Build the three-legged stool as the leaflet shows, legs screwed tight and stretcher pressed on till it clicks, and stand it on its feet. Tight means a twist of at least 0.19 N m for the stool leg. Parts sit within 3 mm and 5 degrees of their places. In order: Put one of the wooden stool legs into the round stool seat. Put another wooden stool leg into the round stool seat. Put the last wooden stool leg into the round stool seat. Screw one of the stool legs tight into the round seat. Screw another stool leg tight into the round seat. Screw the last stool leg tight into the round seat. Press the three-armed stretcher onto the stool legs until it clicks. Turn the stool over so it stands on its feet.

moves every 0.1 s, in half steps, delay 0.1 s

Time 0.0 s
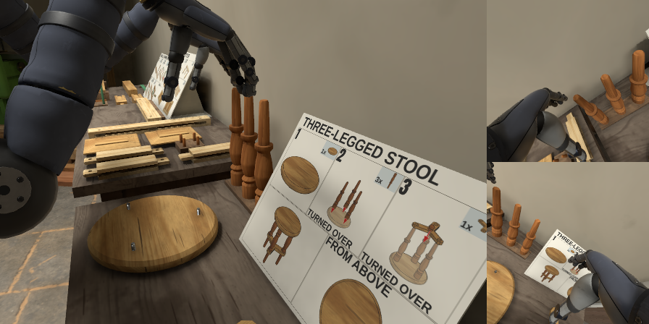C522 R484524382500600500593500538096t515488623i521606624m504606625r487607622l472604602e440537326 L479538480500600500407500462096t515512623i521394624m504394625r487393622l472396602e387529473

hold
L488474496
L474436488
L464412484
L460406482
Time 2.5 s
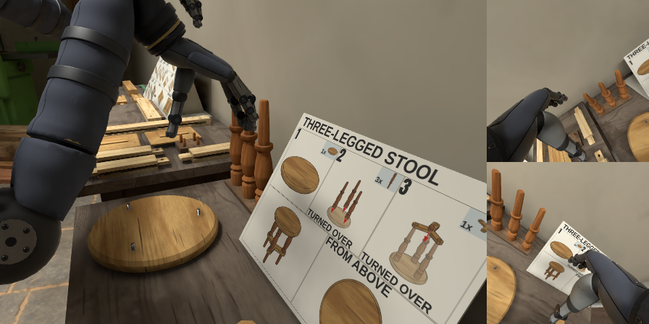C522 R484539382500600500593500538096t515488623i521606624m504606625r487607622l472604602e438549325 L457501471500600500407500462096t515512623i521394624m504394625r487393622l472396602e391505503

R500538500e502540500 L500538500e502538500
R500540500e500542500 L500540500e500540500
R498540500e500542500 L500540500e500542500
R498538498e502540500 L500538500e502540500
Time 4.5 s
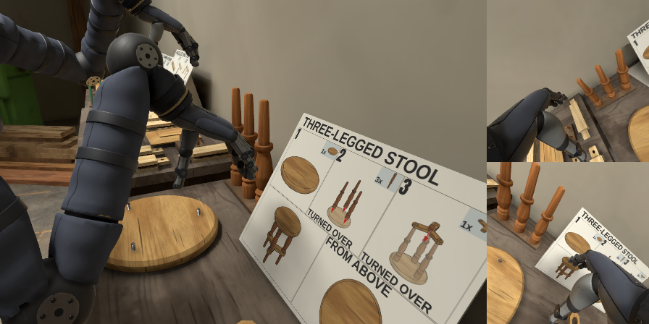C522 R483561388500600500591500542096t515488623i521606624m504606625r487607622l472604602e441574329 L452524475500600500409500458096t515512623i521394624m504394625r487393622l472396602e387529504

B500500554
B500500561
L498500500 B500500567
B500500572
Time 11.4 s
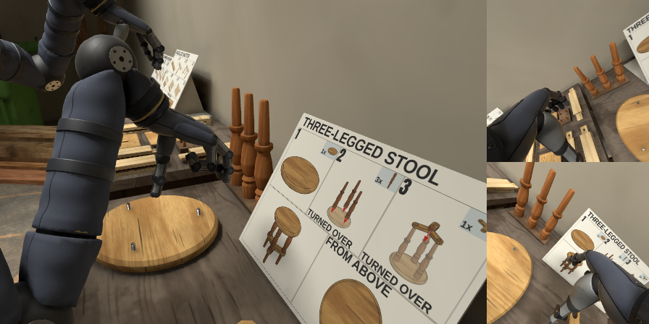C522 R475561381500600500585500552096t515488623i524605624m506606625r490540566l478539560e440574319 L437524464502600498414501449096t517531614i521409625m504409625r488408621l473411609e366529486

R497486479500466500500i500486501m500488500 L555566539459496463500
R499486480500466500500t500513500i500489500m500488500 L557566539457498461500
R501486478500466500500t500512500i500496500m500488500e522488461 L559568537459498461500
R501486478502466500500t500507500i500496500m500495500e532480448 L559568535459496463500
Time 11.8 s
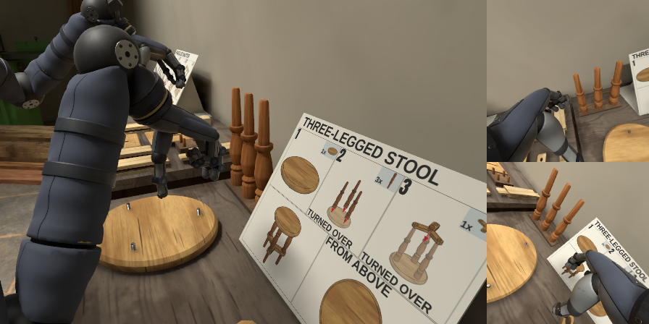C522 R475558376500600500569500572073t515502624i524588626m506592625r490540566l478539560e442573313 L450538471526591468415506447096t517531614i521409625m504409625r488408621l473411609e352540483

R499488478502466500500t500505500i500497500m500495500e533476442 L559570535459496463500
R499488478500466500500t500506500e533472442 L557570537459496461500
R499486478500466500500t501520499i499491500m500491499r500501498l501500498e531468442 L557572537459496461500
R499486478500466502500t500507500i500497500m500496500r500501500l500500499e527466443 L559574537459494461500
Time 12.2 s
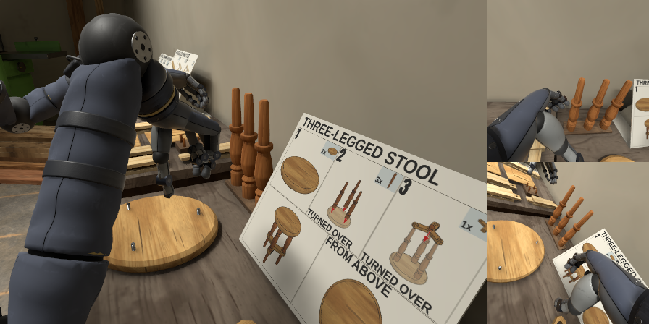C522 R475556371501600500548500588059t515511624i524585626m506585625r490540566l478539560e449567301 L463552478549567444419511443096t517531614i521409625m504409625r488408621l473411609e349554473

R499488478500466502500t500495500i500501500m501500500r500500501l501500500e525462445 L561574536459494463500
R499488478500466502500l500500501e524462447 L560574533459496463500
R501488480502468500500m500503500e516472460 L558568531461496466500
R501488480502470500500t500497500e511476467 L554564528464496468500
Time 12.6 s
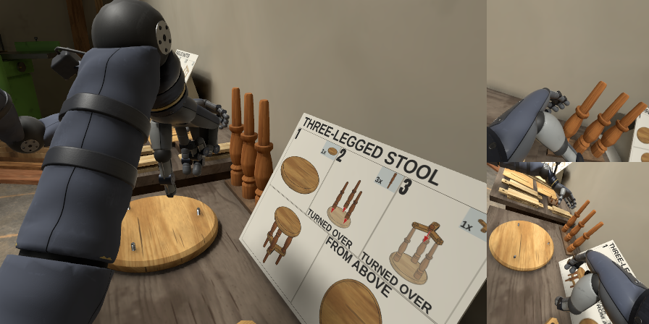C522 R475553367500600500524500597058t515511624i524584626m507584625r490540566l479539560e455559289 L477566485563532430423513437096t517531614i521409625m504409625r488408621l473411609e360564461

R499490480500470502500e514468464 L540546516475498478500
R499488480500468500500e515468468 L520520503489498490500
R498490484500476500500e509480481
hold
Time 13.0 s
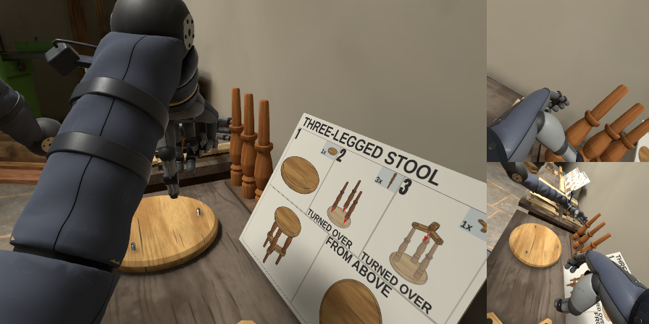C522 R475550363500600500501500600060t515509624i524584626m506584625r490540566l478539560e458553282 L484573488567512427426514434096t517531614i521409625m504409625r488408621l473411609e375564455

R500498500500498500500
hold
R500500500
L510502487
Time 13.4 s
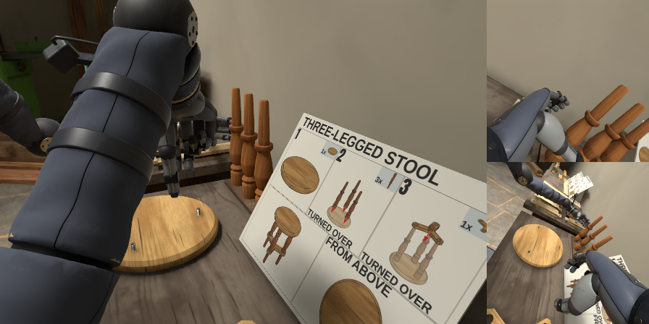C522 R475550362500600500499500600060t515509624i524584626m506584625r490540566l478539560e458552281 L484573488567513427426513434096t517531614i521409625m504409625r488408621l473410609e375564455

L528506464
R500500500 L547508446
L558510438
L560510438
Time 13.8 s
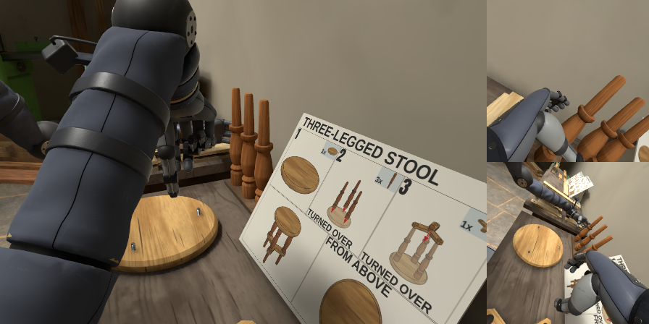C522 R474550362500600500499500600060t515509624i524584626m506584625r490540566l478539560e458552281 L491575479567513427426513434096t517531614i521409625m504409625r488408621l473410609e378565451

L558510438
L548506449
L534506465
L517504480
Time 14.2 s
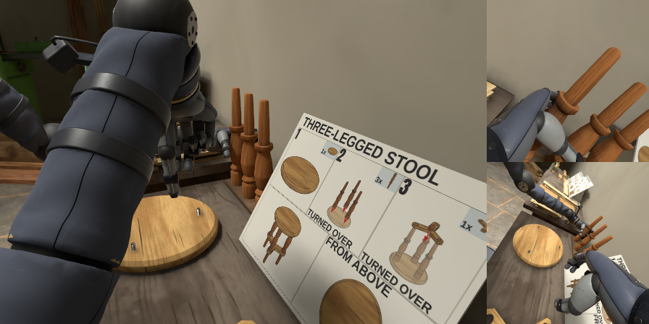C522 R474550362500600500499500600060t515509624i524584626m506584625r490540566l478539560e458552281 L502577467567513427426513434096t517531614i521409625m504409625r488408621l473410609e386565444

hold
L500500500
hold
hold
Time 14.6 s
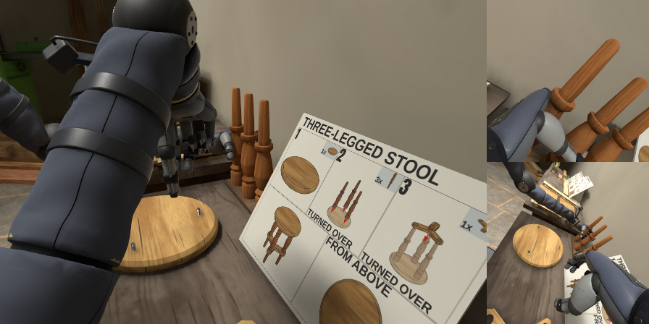C522 R474550362500600500499500600060t515509624i524584626m506584625r490540566l478539560e458552281 L504577465567513427426513434096t517531614i521409625m504409625r488408621l473410609e387564443

L502500498i500507500m500507500r500507500l498497499
Li500519500m500516500r500517500l495505502
Li502512502m499512502r497515502l498520504
Li502521497m500520495r499520497l498520504
Li501521495m501520493r500520495l501519502
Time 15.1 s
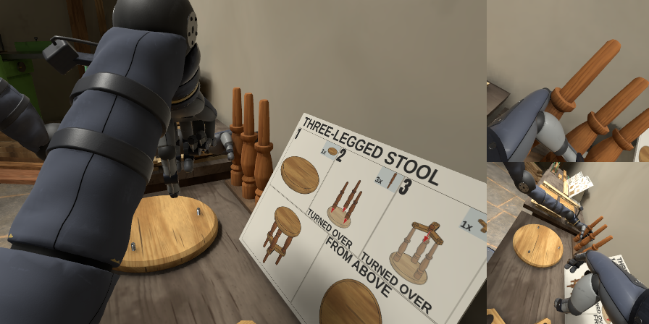C522 R474550362500600500499500600060t515509624i524584626m506584625r490540566l478539560e458552281 L504577465567513427426513434094t517531614i521423626m504421626r487422622l469416611e388564443

L498498502i500520495m501519493r502519494l504518499
Li498519492m501517491r502518492l506518498
Li498518490m500516489r502517491l507517496
Li497517489m500516488r502516489l507516494
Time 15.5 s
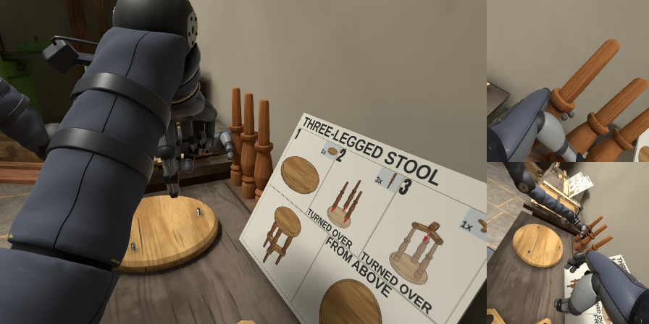C522 R474550362500600500499500600060t515509624i524584626m506584625r490540566l478539560e458552281 L504577465567513427426513434071t517531614i522446621m505444618r487445616l473441612e387564443

Li497515488m501514487r502514488l506514494
Li497510490m501512486r502513487l505511494
Li500507491m500511485r502512486l504510493
Li500503493m500509485r502510486l504509493
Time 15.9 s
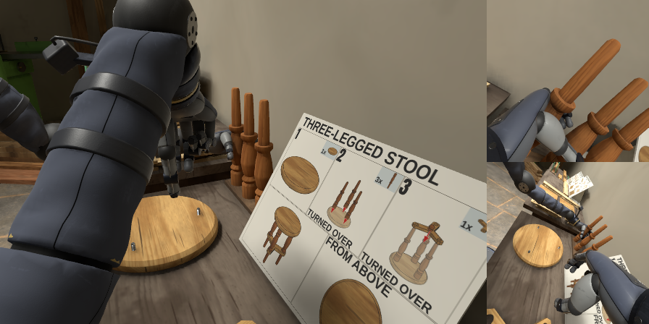C522 R474550362500600500499500600060t515509624i524584626m506584625r490540566l478539560e458552281 L504577465567513427426513434052t517531614i519466606m505463602r490464601l479459606e387564443

Lt504500500i500502494m500507486r501509485l504506495
Lt505500500i500501494m500503489r501506487
Lt506500500i500501494m500500492r500503489l503502498
Lt506500500i500501494m500498494r500500492
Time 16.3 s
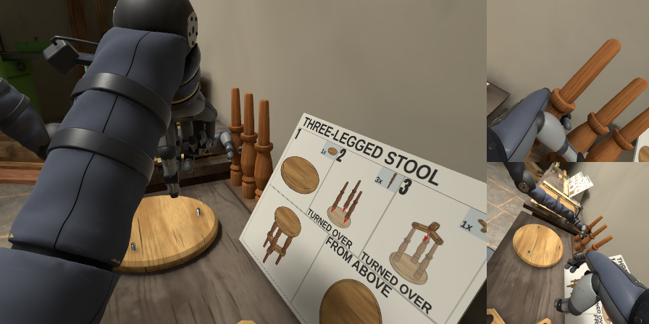C522 R475550362500600500499500600060t515509624i524584626m506584625r490540566l478539560e458552281 L504577465567513427426514434045t520531614i519470597m505472584r492475584l481467599e388564443

L498492500t505500500i500500494m500498494r500500492
L498480500
L498462500t486499500i500500494m500498494r500499493
L492450497500500500500t483500499i500500494m500498494r500499492
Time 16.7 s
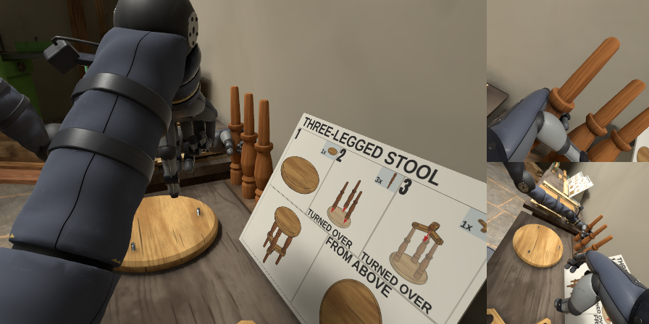C522 R475550362500600500499500600060t515509624i524584626m506584625r490540566l478539560e458552281 L504575465567512427426514434046t526531614i519470590m505470578r492476579l482468599e387564443

L466458487500508500500t484500498i500499494m500498494
L441474473500518500500t492500498i500499495e438520523
L433484451500522500500t497500499i500498495e427520525
L435488434500522500500t503500501i500498495
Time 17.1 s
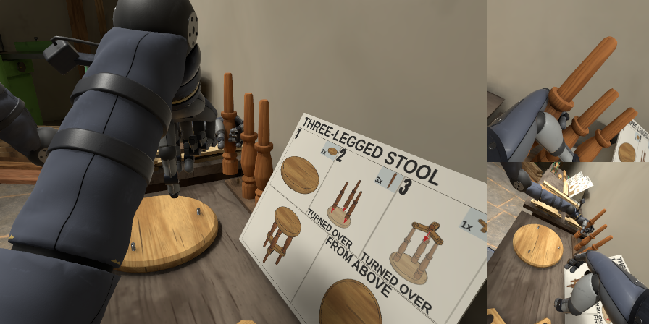C522 R475550362500600500499500600060t515509624i524584626m506584625r490540566l478539560e458552281 L497567462563512423422514439047t509531612i519470583m506469577r492475578l482468599e379568446

L444490419500522500500
L451490412500522498500
L455492410500520498500
L457492411500518500500t487497500i501498495
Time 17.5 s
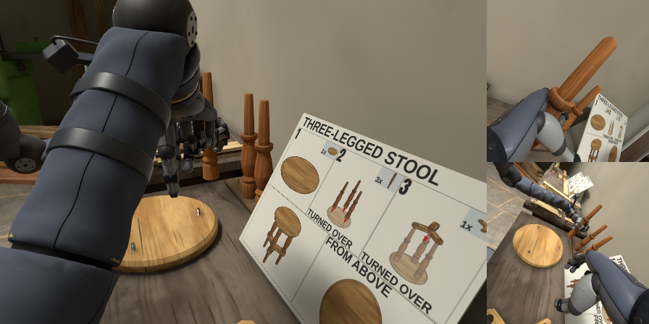C522 R474550362500600500499500600060t515509624i524584626m506584625r490540566l478539560e458552281 L484565445550512414414514452048t512531613i519468578m506469577r492475578l482468599e365572445

L455492410500518500500t483495499
L455494410500520498500t483496498i501498495
L455496410500520498500t489500496i500497495
L455496412500520500500t498503497i500498495
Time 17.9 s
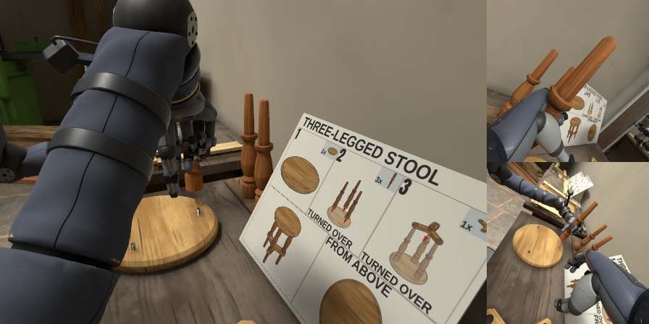C522 R474550362500600500499500600060t515509624i524584626m506584625r490540566l478539560e458552281 L473563425538512408408515464044t497526613i520466574m506469577r492475578l482468599e357576441

L452496414500520500500t502504498
L450498414500520498500
L448500415500520498500
L448500415500522500500
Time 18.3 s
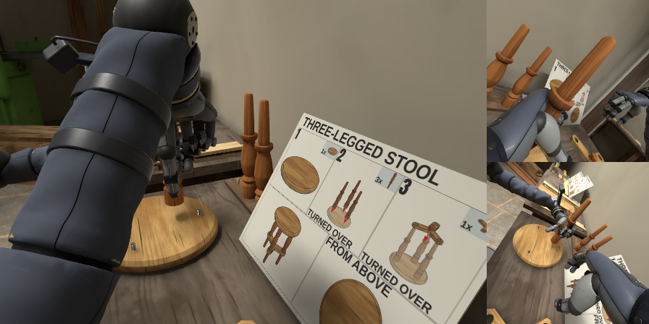C522 R474550362500600500499500600060t515509624i524584626m506584625r490540566l478539560e458552281 L462563406525512404404515477048t496530610i520465573m506469577r492475578l481468599e350578436

L450498416500522500500t490493501
L450498418500520500500t485490500
L453502420500518500500t486488500
L462506428500516498500t491491500
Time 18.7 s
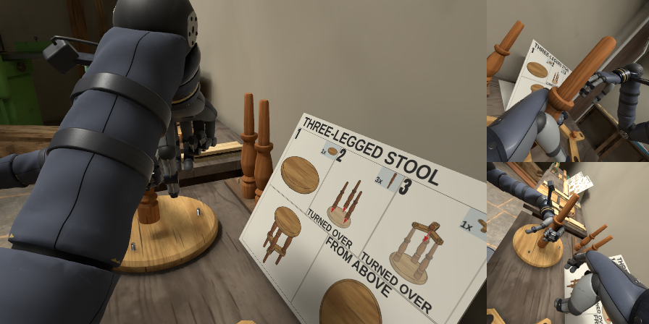C522 R474550362500600500499500600060t515509624i524584626m506584625r490540566l478539560e458552281 L450563388510511401402515492044t489526611i520465573m506469577r492475578l481468599e344579432

L477512452500510498500t492495498
L489518478t493497496
L497514495502502500500
Lt521510503
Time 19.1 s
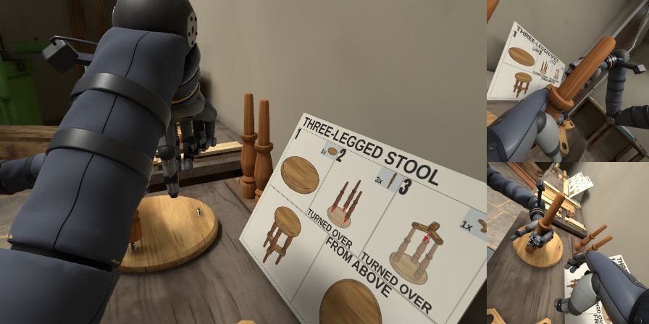C522 R474550362500600500499500600060t515509624i524584626m506584625r490540566l478539560e458552281 L444565377502511401401516499037t478519609i520465573m506469577r492475578l481468599e341579429

Lt518510504
Lt514508503
L500500500t508505500
L502504502t512504499
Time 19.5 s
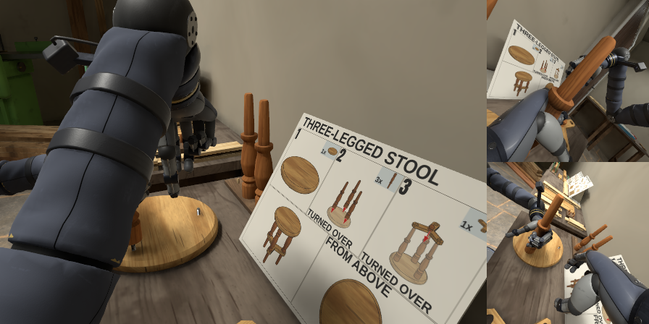C522 R474550362500600500499500600060t515509624i524584626m506584625r490540566l478539560e458552281 L444566377502512401401516500046t494528611i520465573m506469577r492475578l481468599e341579429

L501508504t516503499
L501508504
L500508502
L500506500
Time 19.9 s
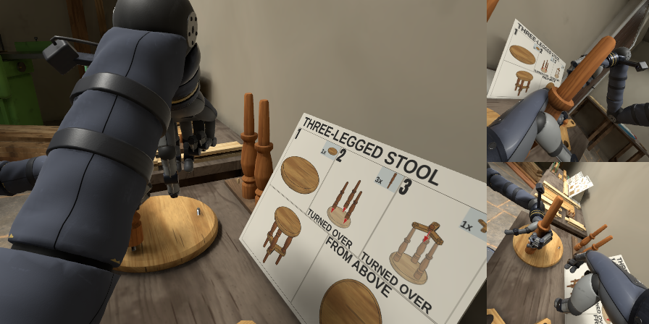C522 R474550362500600500499500600060t515509624i524584626m506584625r490540566l478539560e458552281 L444567377502511401401516500051t510532610i520465573m506469577r492475578l481468599e341579429

L500506500
L500506500
L500506500
L500506500
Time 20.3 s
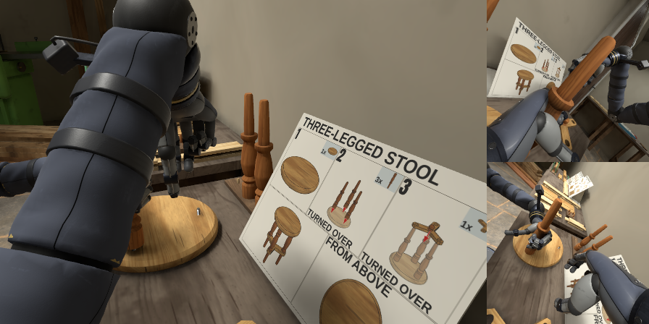C522 R474550362500600500499500600060t515509624i524584626m506584625r490540566l478539560e458552281 L444569377502512401401516500050t512532610i520465573m506469577r492475578l481468599e341580428

hold
L500502500
hold
hold
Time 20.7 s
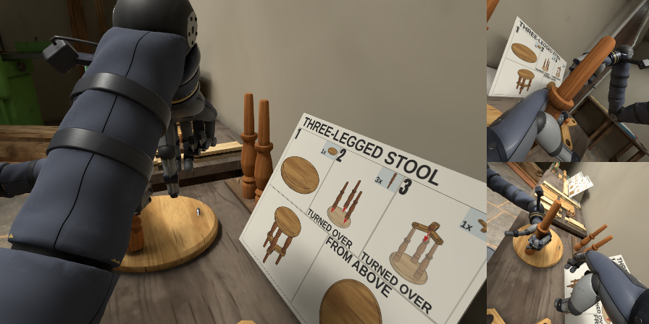C522 R474550362500600500499500600060t515509624i524584626m506584625r490540566l478539560e458552281 L444570377502512401401516500050t512532610i520465573m506469577r492475578l481468599e341580428

hold
L498504500
L498508500
L500510500
L500508500
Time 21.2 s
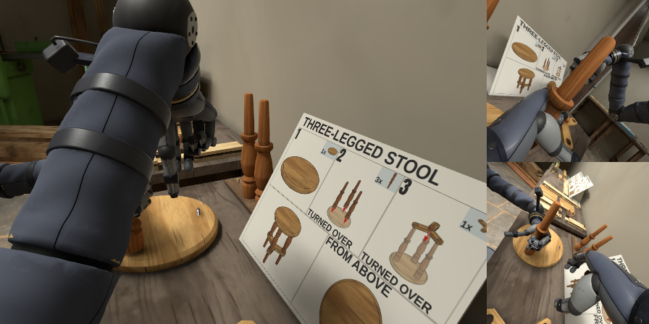C522 R474550362500600500499500600060t515509624i524584626m506584625r490540566l478539560e458552281 L444571377502512401401516500050t512532610i520465573m506469577r492475578l481468599e341580428

L500506502
hold
hold
Lt500500502i500502505m500500508r500498510l498492506
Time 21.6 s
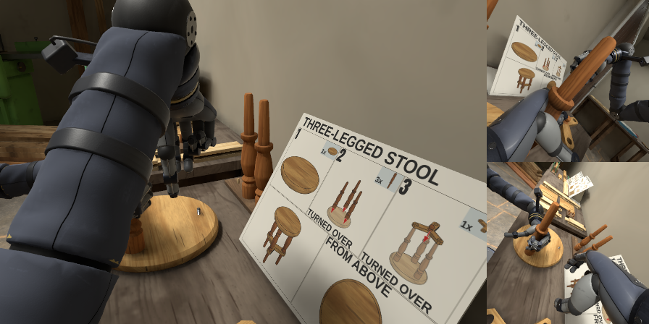C522 R474550362500600500499500600060t515509624i524584626m506584625r490540566l478539560e458552281 L444572377502513401401517500050t512532610i520465573m506469577r492475578l482468599e341580428

Lt523503497i500501507m500494514r499493515l497485509
Lt524504496i501495512m500494514r498492515l497484508
Lt528503493i501494513m500492514r497490514l497483506
L500500498t525500493i501493512m499490513r498489513l500482504
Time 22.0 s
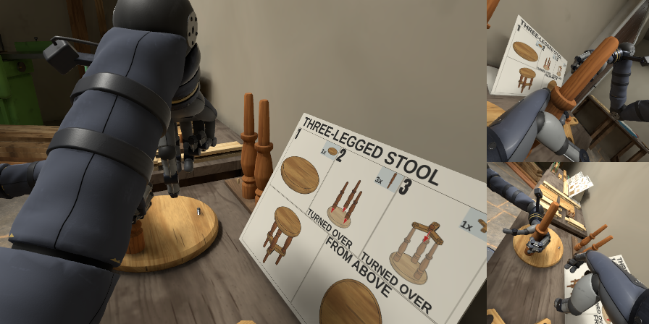C522 R474550362500600500499500600060t515509624i524584626m506584625r490540566l478539560e458552281 L444572378502512401401516500057t532536608i520463582m506464590r491468593l478453608e341580428

L500500498t518497499i501491512m499489513r499488513l500481503
Lt496498505i500490511m500488512r500486512l499481501
Lt479498508i500489511m500486511r500485511l498483500
Lt473499507i500488510m500485510r499483509l498484499
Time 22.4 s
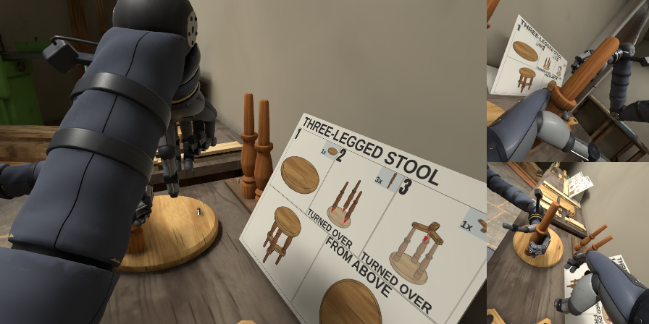C522 R474550362500600500499500600060t515509624i524584626m506584625r490540566l478539560e458552281 L444572377502512401401516500067t546534607i521453598m505451606r489453609l476430611e341580428

Lt480499504i500486509m500484509r499482508l498488499
Lt476497503i500488508m499483508r499481507l498491499
Lt476496500i500491506m499482506r499481505l498492498
L500500500i500494505m499482505r499480503l499494498
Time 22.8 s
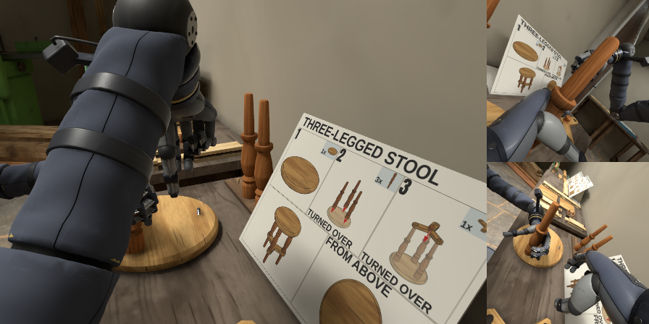C522 R474550362500600500499500600060t515509624i524584626m506584625r490540566l478539560e458552281 L444572377502512401401516500079t516528616i521438609m505431618r488431620l473414610e341580428

L499498508500500502500t493506494i500495504m500486504r499482502
L499496518t508508495i500496504m500491503r500487501
L498494528500500502500t514506497i500496504m500493503l499496499
L497492534502500502500t508502501i500496504m500495503l499495498
